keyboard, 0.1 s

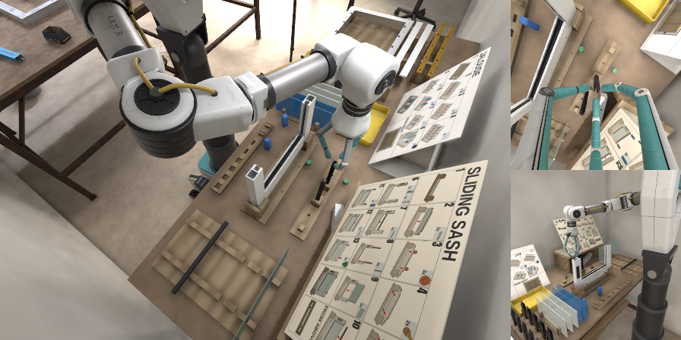R 188 601 381, 0 100 0, 84 0 -55, 26, tips 0 -20 200, 16 10 199, -17 10 200. Base. Camera 1590, -6 86 51, 100 7 0

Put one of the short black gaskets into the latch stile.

> f4 x1
